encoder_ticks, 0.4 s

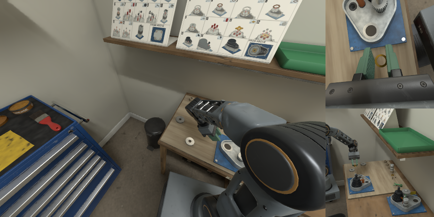R joints -24 5 124 -35 82 -38, 352 12 930, -14 -68 -72, -98 21 -1, 24. Torso joints 379. Base. Camera 17 189 1408, 67 19 -72, 28 -96 0
1777,2110,3461,1648,2977,1610,24,379,0,0,2048

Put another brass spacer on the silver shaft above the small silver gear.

1939,1978,3556,1563,2927,1480,1,379,0,0,2048
